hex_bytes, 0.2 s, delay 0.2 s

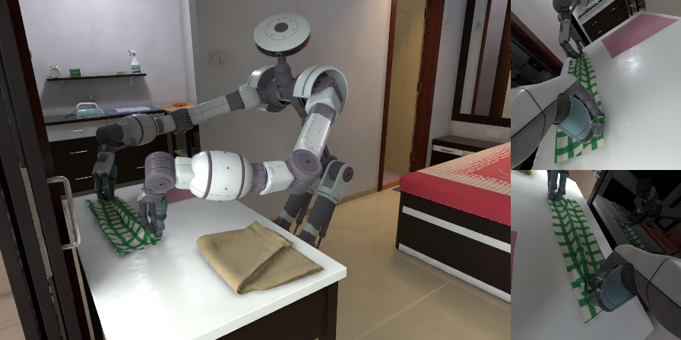R -606 505 1335, 1 100 -1, -12 -1 -99, 11, tips 21 42 153, 30 73 154, 6 74 155. L -330 505 1013, -1 100 1, 68 1 -73, 15, tips 21 -40 153, 30 -75 155, 6 -75 154. Base. Camera 1394, -1 30 95, 100 3 0

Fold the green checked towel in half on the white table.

8087E57FB800800800DBA8007F37FE7FF81080280180F7FE7FA810804800800800D4E7F58177FE7FF7F18008007F1801800800800
